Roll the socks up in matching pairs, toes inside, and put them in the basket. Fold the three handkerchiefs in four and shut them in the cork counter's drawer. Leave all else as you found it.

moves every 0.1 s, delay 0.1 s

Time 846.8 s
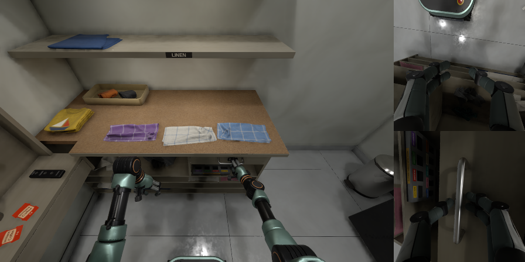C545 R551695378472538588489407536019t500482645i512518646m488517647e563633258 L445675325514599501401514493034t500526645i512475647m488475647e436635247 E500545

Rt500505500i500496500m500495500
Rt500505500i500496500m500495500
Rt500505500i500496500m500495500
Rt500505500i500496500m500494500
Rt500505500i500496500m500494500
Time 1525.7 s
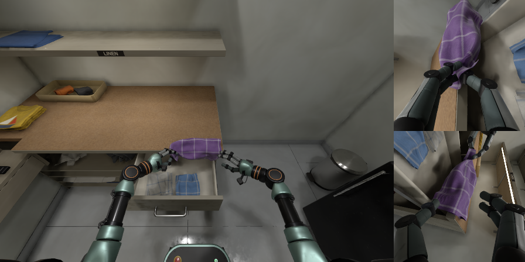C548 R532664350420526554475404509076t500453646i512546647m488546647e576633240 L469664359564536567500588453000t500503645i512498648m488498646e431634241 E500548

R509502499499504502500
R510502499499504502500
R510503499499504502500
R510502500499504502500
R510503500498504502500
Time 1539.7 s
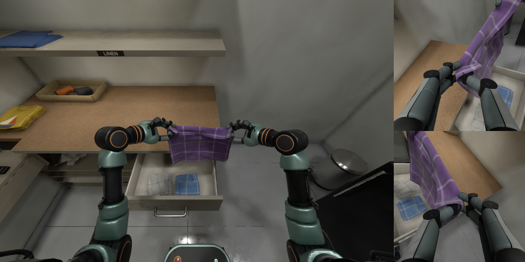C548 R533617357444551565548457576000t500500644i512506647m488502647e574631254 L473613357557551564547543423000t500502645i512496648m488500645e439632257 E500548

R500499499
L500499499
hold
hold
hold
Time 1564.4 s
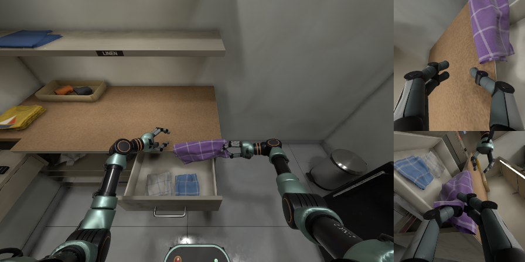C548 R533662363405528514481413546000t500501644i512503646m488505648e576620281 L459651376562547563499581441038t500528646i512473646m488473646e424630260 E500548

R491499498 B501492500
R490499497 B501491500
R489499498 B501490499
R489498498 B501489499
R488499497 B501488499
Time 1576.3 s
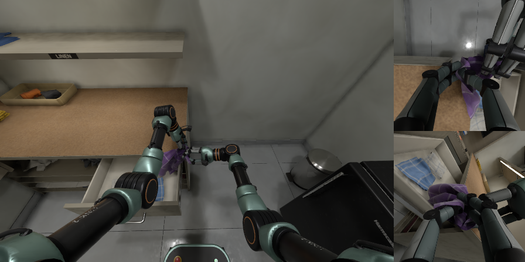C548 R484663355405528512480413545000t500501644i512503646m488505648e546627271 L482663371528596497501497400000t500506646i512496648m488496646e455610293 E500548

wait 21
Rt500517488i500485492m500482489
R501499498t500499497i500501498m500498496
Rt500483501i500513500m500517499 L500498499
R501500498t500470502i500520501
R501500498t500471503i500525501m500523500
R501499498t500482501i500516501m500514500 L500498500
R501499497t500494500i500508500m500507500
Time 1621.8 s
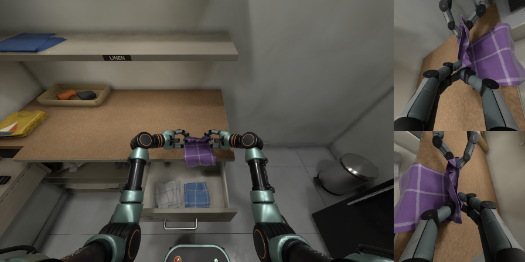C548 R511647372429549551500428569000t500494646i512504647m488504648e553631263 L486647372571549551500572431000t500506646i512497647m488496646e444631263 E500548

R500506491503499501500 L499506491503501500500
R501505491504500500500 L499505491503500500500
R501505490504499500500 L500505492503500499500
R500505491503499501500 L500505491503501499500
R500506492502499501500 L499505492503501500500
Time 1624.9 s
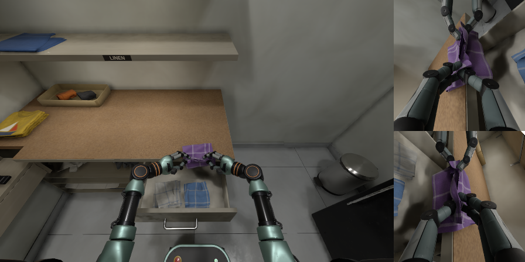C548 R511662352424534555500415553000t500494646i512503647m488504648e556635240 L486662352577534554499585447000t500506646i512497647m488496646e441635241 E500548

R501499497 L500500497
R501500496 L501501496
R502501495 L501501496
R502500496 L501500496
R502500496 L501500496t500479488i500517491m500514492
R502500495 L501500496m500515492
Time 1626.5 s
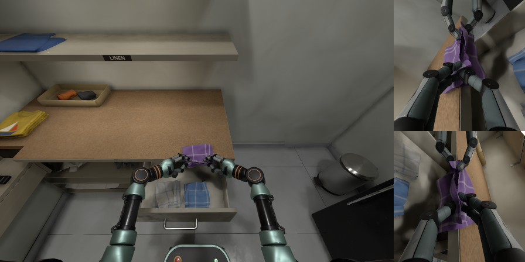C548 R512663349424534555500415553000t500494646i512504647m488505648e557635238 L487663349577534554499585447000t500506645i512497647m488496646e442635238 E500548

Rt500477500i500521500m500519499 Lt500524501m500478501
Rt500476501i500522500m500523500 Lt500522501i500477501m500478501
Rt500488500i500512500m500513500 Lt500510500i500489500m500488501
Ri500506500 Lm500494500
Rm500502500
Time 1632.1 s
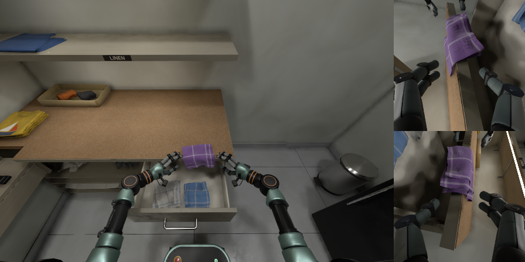C548 R529668352426524563482403516075t500453645i512545646m488545646e570634239 L475668352574524562481597485076t500547646i512454647m488454647e432634239 E500548

R494499510 L506499510
R494499511 L506499511
R493499510 L507499511
R491499507 L508499507
R488499502 L510499503
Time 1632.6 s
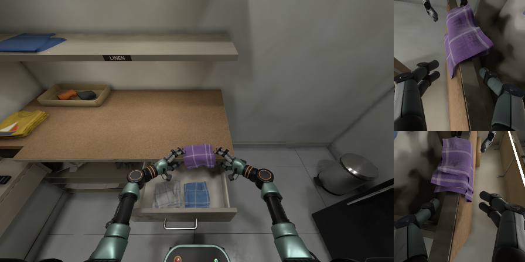C548 R526668358426524562482403516075t500453645i512545646m488545646e566634244 L479668358574524562481597485076t500547646i512454647m488454647e436634245 E500548

R487498500 L511499500
R486498500 L511498499
R486498500 L511498500
R487498500 L512498500
R487499500 L511499500
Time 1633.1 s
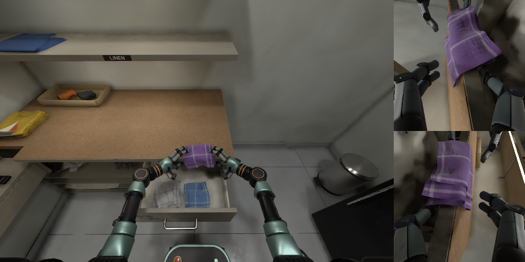C548 R519668358426524563482403516075t500453645i512545646m488545646e561634245 L484668359574524562481597485076t500547646i512454647m488454647e441634245 E500548

R486499500 L511499500
R486498500 L511499500
R487498500 L511498500
R486499500 L512498500
R487499499 L511498499
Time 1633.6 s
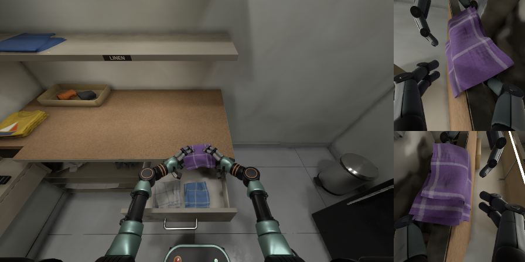C548 R513668359426524563482403516075t500453645i512545646m488545646e556634245 L490668359574524562481597485076t500547646i512454647m488454647e445634245 E500548

R492498496 L507498496
R497497492 L502497493
R500496490 L500497491
R500496491 L500496490
R500497491 L500496491
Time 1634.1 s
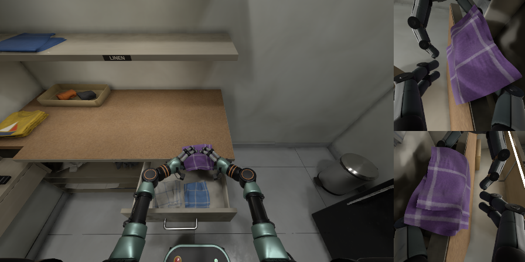C548 R509667357426524563482403516075t500453645i512545646m488545646e553634242 L493667357574524562481597485076t500547646i512454647m488454647e447634243 E500548

R500496491 L500496491
R500496491 L500497491
R500496491 L500497491
R500495491 L500495491
R500494492 L500494492
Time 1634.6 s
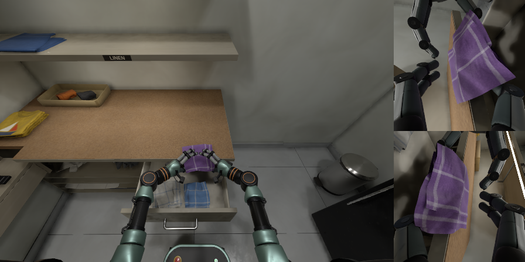C548 R509666353426524563481403516075t500453645i512545646m488545646e553635238 L493666353574524562481597485076t500547646i512454647m488454647e448634239 E500548

R499493493 L500493493
R499493493 L500493493
R500494492 L500493492
R500493492 L500493493
R500493494 L500494494
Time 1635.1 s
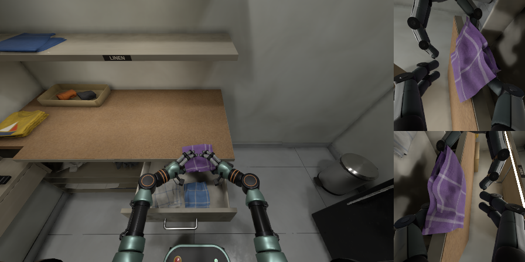C548 R509662348426524563482403516075t500453645i512545646m488545646e552634233 L493662349574524562481597485076t500547646i512454647m488454647e449634234 E500548

R500494496 L500494496
R500495497 L500495496
R500495497 L501495497
R500495497 L501495497
R500495497 L500495496
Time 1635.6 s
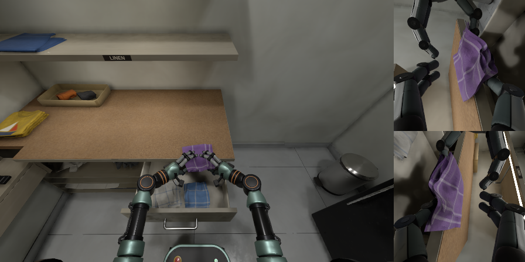C548 R509660347426524563481403516075t500453645i512545646m488545646e552634231 L493660347574524562481597485076t500547646i512454647m488454647e449634232 E500548

hold
R500498498
hold
hold
R500501499500500499500t500505500i500495500m500495500 L500500499499500501500t500496500i500504500m500504500
R499502500499500498500 L500501499498500502500t500495500i500505500m500505500
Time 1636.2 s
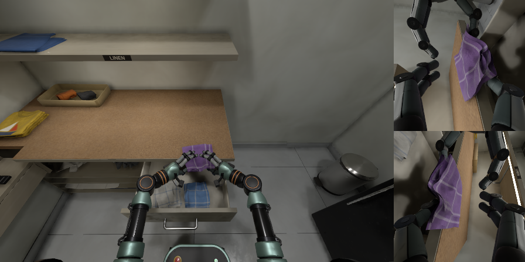C548 R509659346426524563481403516075t500453645i512545646m488545646e552634231 L493659346574525562481597484076t500547646i512454647m488454647e449634231 E500548

R499502500498500498500t500505500i500495500m500495500 L500501499498500502500i500505500m500505500
R499501500498500498500t500505500i500495500m500495500 L500502500499500502500t500496500i500505500m500505500
R500502500498500498500t500505500i500495500m500495500 L500502500499500502500t500496500i500505500m500505500
R500502500498500498500t500505500i500495500m500495500 L500502499498500502500t500495500i500505500m500505500
R500502500498500498500t500505500i500495500m500495500 L500502499498500502500t500495500i500505500m500505500
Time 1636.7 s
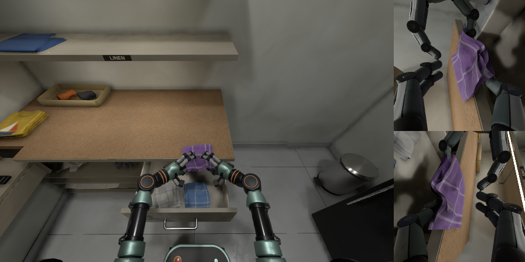C548 R509661347427529562478404519060t500461645i512538646m488538646e551634232 L493661346573529561478596482062t500540646i512461647m488462647e450634232 E500548

R499501500499500498500t500505500i500495500m500495500 L500502499498500502500t500495500i500505500m500505500
R499501500499500498500t500505500i500495500m500495500 L499502499498500502500t500495500i500505500m500505500
R499501500498500498500t500505500i500495500m500495500 L499502499498500502500t500495500i500505500m500505500
R500501500498500497500t500505500i500495500m500495500 L500502499498500503500t500495500i500505500m500505500
R500502500t500505500i500495500m500495500 L500501499t500495500i500505500m500505500
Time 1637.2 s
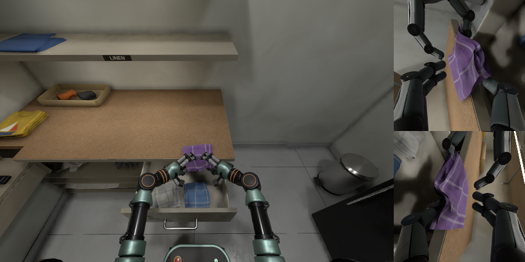C548 R509662347428534561474406522046t500468645i512531646m488531646e550634232 L493662346572534560474594478048t500533646i512468647m488469647e451634232 E500548

R500502499499500498500t500505500i500495500m500495500 L500501499499500502500t500494500i500505500m500505500
R500502499498500498500t500505500i500495500m500495500 L499502499499500502500t500494500i500505500m500505500
R500501498498500498500t500505500i500495500m500495500 L499501499498500502500t500494500i500505500m500505500
R501501498498500498500t500505500i500495500m500495500 L499501498498500502500t500494500i500505500m500505500
R501501498t500505500i500495500m500495500 L500501498t500494500i500505500m500505500
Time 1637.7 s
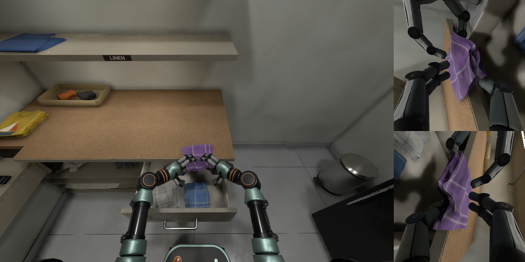C548 R509663347429538560471407524032t500475645i512524646m488524646e549634233 L492664346571538559471592476033t500525646i512475647m488475647e451634232 E500548

R501501499499500498500t500505500i500495500m500495500 L500502498499500502500t500494500i500505500m500505500
R501502499499500498500t500505500i500495500m500495500 L499502498498500502500t500494500i500505500m500505500
R501501499498500498500t500505500i500495500m500495500 L499501499498500502500t500494500i500505500m500505500
R501501498498500498500t500505500i500495500m500495500 L499501499499500502500t500494500i500505500m500505500
R501501498499500498500t500505500i500495500m500495500 L499501499499500502500t500494500i500505500m500505500
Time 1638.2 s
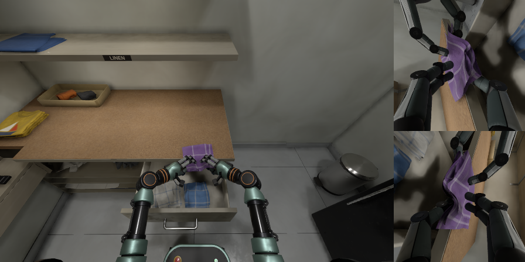C548 R509665346431543558468409528016t500483645i512516646m488517646e549634233 L492665346569543558467590473016t500515646i512483647m488483647e452633232 E500548

R500502498499500498500t500505500i500495500m500495500 L499501498498500502500t500494500i500505500m500506500
R500501499499500498500t500505500i500495500m500495500 L499501498t500494500i500505500m500506500
R500500499499500499500t500505500i500495500m500495500 Lt500494500i500505500m500506500
Rt500505500i500495500m500495500 Lt500494500i500506500m500506500
Rt500505500i500495500m500495500 Lt500494500i500506500m500506500
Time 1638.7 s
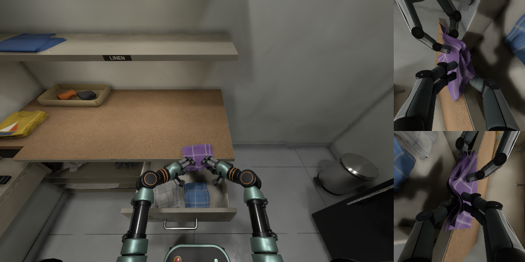C548 R510666346432545558465411529003t500490645i512510647m488510647e548634233 L491666345568545557465589471001t500508646i512489647m488490647e452633232 E500548

Rt500506500i500495500m500494500 Lt500494499i500506499m500507499
Rt500502499i500493499m500493499 Lt500497499i500508499m500509499
Ri500492499m500492499 Lt500497498i500508499m500505498
Rt500505498i500496498m500495498 Li500509499
Rt500516493i500490495m500489495 Lt500484492i500510494m500512494
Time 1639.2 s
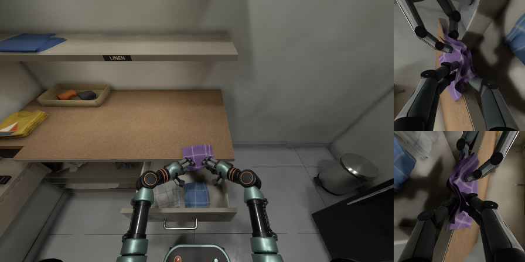C548 R510666346432545557465411529001t500489647i512507648m488507648e548634233 L491666345568545557465589471000t500509648i512494649m488493648e452633232 E500548

Rt500525487i500484491m500483490 Lt500474487i500516491m500519491
Rt500530482i500478488m500477487 Lt500468481i500521487m500524487
Rt500530483 Lt500470482
hold
Ri500479489
hold
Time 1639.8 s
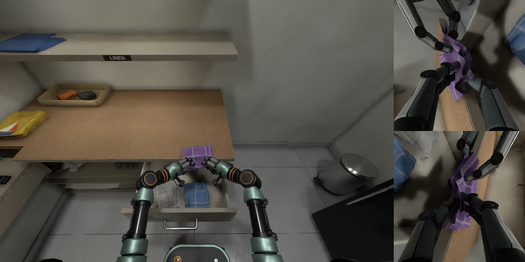C548 R510666346432545557465411529000t500491647i512507647m488508648e548634233 L491666345568545557465589471000t500506647i512493648m488493648e452633232 E500548

hold
R500494498497499501500 L499495499497500499500
R500490496493499502500 L498491498493501499500
R500488496492499502500 L497488498491502498500
R500489496492499502500 L498489497491502498500
R500488496491498502500 L498489497492501498500
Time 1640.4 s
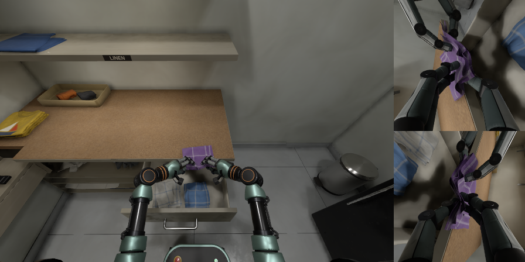C548 R509663345430548553467413536000t500491647i512507647m488508648e549634234 L491663345570549552466587464000t500506647i512493648m488493648e451634235 E500548

R500489495491498502500 L498489497492501498500
R501490495492498502500m500477488 L498490496492501498500
R501491494492499502500 L498491496492502498500
R500490494492499503500 L498492496492502497500
R499490494491499503500 L498492496491501497500
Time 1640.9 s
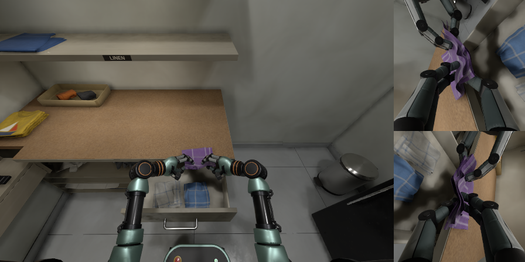C548 R510658342427553543469418548000t500491647i512507647m488508648e551634238 L490659343573553543468582452000t500506647i512493648m488493648e449634238 E500548

R499490494491498502500 L498493495491501498500
R500491494492498502500 L499493495492502498500
R500496493494498501500 L499498494494502499500
R500501490495498499500 L499502491495501501500
R499502489496498499500 L499505489496501502500
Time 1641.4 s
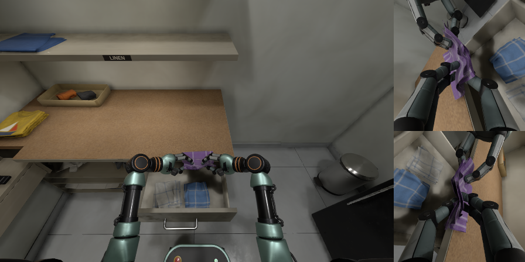C548 R509654339424556534470424558000t500491647i512507647m488508648e552634241 L489656340576556533470575442000t500506647i512493648m488493648e446634242 E500548

R499503489496499499500 L500506489496502501500
R500508493497499498500 L500510493
R500513497498499498500 L500514497498501500500
R499514499498499499500 L499515499498501500500
R500514499498499499500 L499515499498501500500
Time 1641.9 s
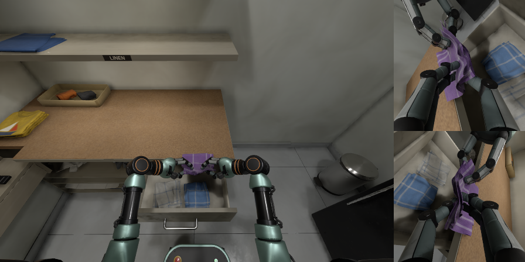C548 R509659336425560528467429562000t500491647i512507647m488508648e551634240 L489662337576559528467571438000t500506647i512493648m488493648e445634242 E500548

R500514499498499498500 L499515498498500500500
R500515499498500498500 L500515498498500500500
R500514499498500498500 L500515498498501500500
R500514499498499498500 L499515498498501500500
R499512501498499498500 L499513501498500500500
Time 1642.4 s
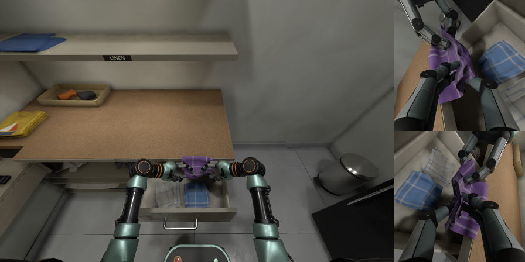C548 R509667335426563525464432565000t500491647i512507647m488508648e551634241 L489669336576560525467569436000t500506647i512493648m488493648e444635242 E500548

R499511503497500498500 L499512503498500501500
R500510503497500498500 L500511504497501501500
R500510503497499498500 L500511504497501501500
R500510504497499498500 L500510504497501501500
R500511504497499498500 L499511504497501501500
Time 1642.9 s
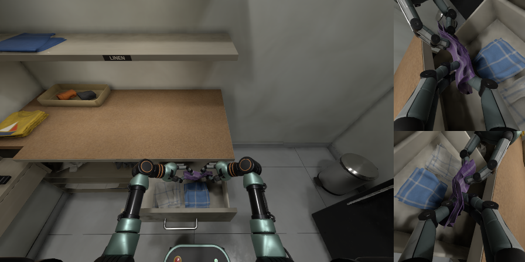C548 R508674337429567521461437568000t500491647i512507647m488508648e550634246 L489677338576561521465565433000t500506647i512493648m488493648e443634247 E500548

R500511504497500498500 L499511503497501501500
R500510504498500498500 L499511503498500501500
R500509501498500498500 L499510502498500501500
R500509499498500498500 L499509501498500501500
R500508499497500499500 L500508500498500501500
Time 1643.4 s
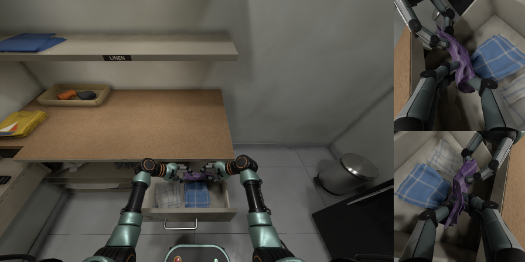C548 R508680339431570517459442570000t500491647i512507647m488508648e549633249 L488683340575563517464562430000t500506647i512493648m488493648e443634251 E500548

R500508499498500499500 L500509499498500501500
R500508498498500498500 L500508499498500501500
R500508498498500498500 L499507499498500501500
L499504500
R501501499
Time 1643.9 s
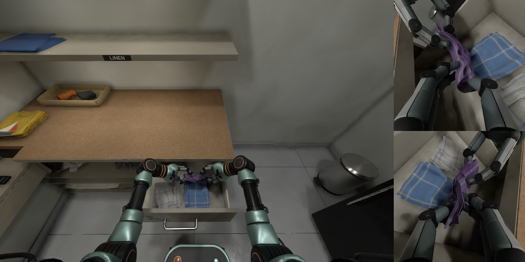C548 R508684338432572514457446572000t500491647i512507647m488508648e549633251 L488687340575565514463559428000t500506647i512493648m488493648e443633253 E500548

hold
hold
hold
hold
hold
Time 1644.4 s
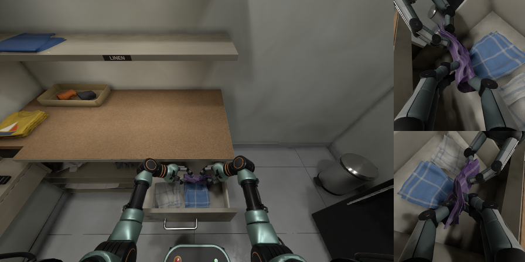C548 R508685338433573514457446572000t500491647i512507647m488508648e549633251 L488688340575565514463558428000t500506647i512493648m488493648e443633253 E500548

hold
R500502497 L500502497499500500500
R500504496499500500500 L500504496
R500506495 L500506495499500500500
R500506495499500499500 L500505496
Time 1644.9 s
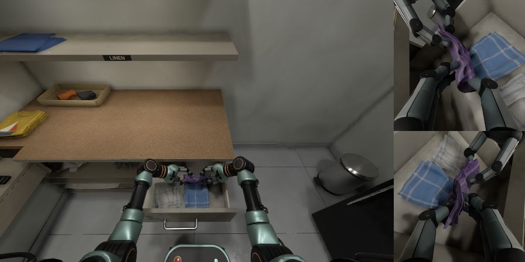C548 R508686338433573514457447573000t500491647i512507647m488508648e549633251 L488689339575565514463558427000t500506647i512493648m488493648e443633253 E500548

R500506494499500499500 L500506495499500500500
R500505494 L500505495
R500506494499500500500 L500505495
R500506495 L500505496499501500500
R500505495499500499500 L500505496
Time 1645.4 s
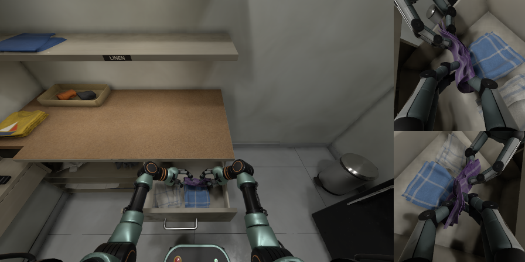C548 R508689335433573512457448574000t500491647i512507647m488508648e549633249 L488692337575565513463557426000t500506647i512493648m488493648e443633252 E500548

R500505494 L500505495
R500505494 L500505494499500501500
R500505494499499500500 L500505494
R500505494 L500505495
R500506494498500499500 L500505494499501500500
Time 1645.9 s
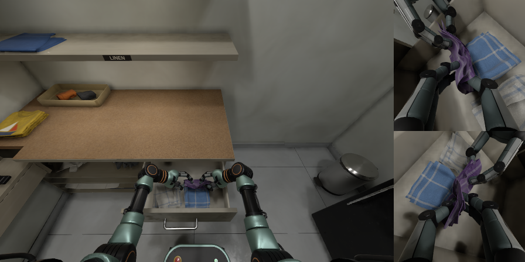C548 R508693333434574511456449574000t500491647i512507647m488508648e549634248 L488695335574566511462555426000t500506647i512493648m488493648e443633252 E500548

R500506493 L500505494
R500505493 L500505494499500501500
R500505493499499500500 L500506494499500501500
R501505494 L500505495
R501505495499500499500 L500504495499501500500
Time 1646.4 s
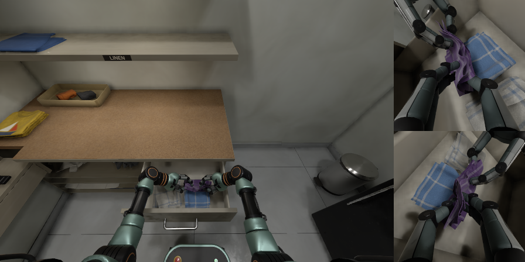C548 R508696329434575509455452575000t500491647i512507647m488508648e548634247 L489699332574567509461554425000t500506647i512493648m488493648e443634251 E500548

R500506494499500499500 L500504494
R500505494 L500504494499500501500
R500505494499499500500 L500504494499500501500
R501504494 L500503495
R501505494 L500504494499501500500
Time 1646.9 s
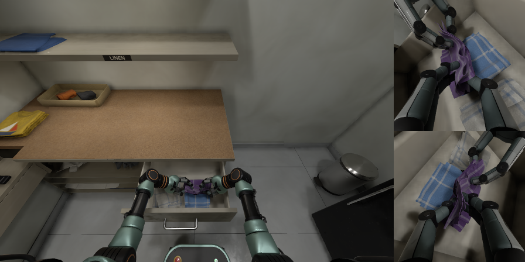C548 R508700327435575507454453576000t500491647i512507647m488508648e548634246 L489701329574567508460552425000t500506647i512493648m488493648e443634250 E500548

R500505493499500499500 L500504494
R500505493 L500503495
R500504494499500500500 L500503494499500501500
R500505494499500500500 L500503494
R500505494 L500504494499501500500
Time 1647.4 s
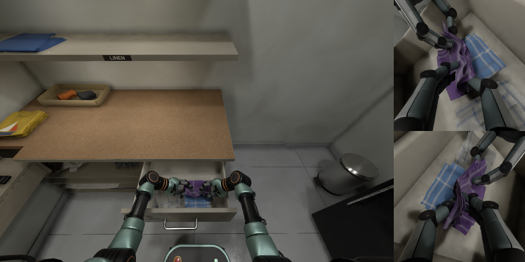C548 R508703324435576506454455576000t500491647i512507647m488508648e548634244 L489703326573568506459551424000t500506647i512493648m488493648e444634249 E500548

R500505494499499500500 L500504494499501500500
R500505494 L500504494
R501504494499499499500 L500504494499500501500
R501505494 L500504494
R500504494 L500503495499501500500
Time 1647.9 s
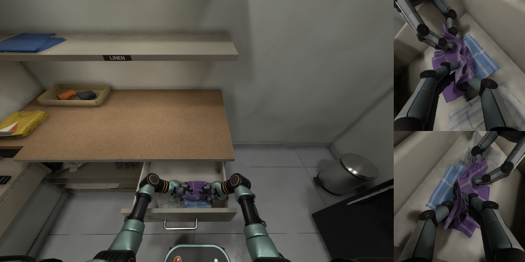C548 R508706321436577504453456576000t500491647i512507647m488508648e548634244 L489706324573568504458549424000t500506647i512493648m488493648e444634248 E500548

R500503496499500500500
L499500499500500500500
hold
L500499499
hold
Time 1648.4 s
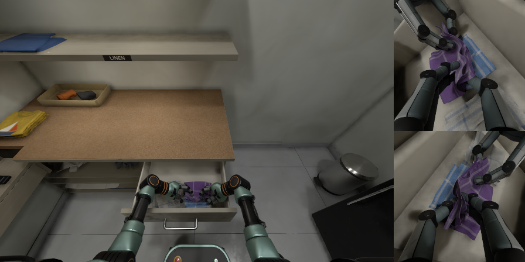C548 R508707320436577503453457577000t500491647i512507647m488508648e548634243 L488707322573568503458549423000t500506647i512493648m488493648e443634248 E500548

hold
hold
hold
R501499499
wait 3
R500499498 L500499498
R500500497 L500500497499500501500
R500500496499500499500 L500501496
R501500496 L500500496499500501500
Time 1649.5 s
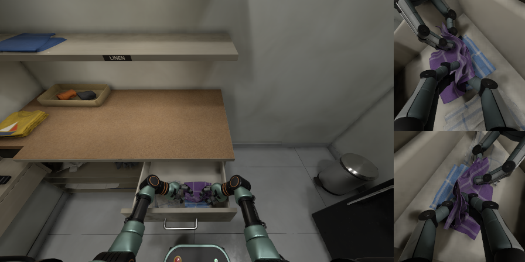C548 R508707319436577503452457577000t500491647i512507647m488508648e548634243 L489707322573569503458548423000t500506647i512493648m488493648e444634248 E500548

R501500496499500499500 L499500495499500501500
R501501495499500499500 L499500496499500501500
R500500497
hold
hold
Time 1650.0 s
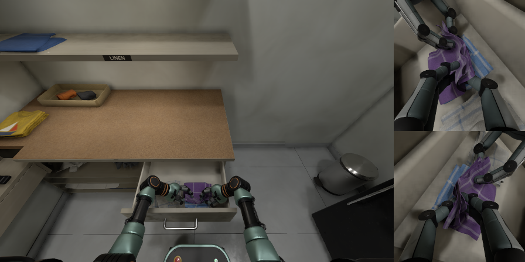C548 R508708318437578502452459578000t500491647i512507647m488508648e548634242 L488708320572570502457546422000t500506647i512493648m488493648e444634247 E500548

Rt500528483i500480489m500478488 L499499499t500472483i500521489m500523488
R501499499t500517490i500489494m500488493 Lt500484490i500511493m500513493
R502499499500500499500t500498497i500506498m500505498 L499499499t500505497i500495498m500495498
Rt500485499i500516499m500515499 L498499499t500518499i500484499m500484499
R502499500t500483500i500517500m500517500 Lt500520500i500483500m500482499
hold
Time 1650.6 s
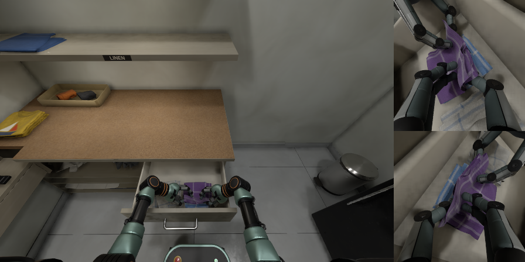C548 R509708318438578502452460578022t500480645i512519646m488518646e548634242 L488708320572570502457546422021t500519645i512481646m488482647e444634247 E500548

R501498500t500495500i500505500m500506500 L500499500t500506500i500494500m500494500
R501498500500500499500 L499499500
hold
R501499499 L498499499
R503499499499501499500 L497498499
